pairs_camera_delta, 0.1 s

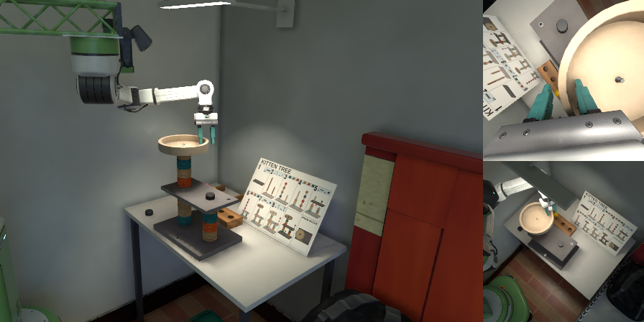R -152 -84 1556, 2 99 12, -95 6 -30, 42. Base. Camera 1541, 4 -95 -31

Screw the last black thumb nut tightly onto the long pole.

position x=+1 y=-11 z=-3 rotation rx=+0.0 ry=+0.0 rz=+0.1 | base forward=+0 left=+0 turn_left=+0.0
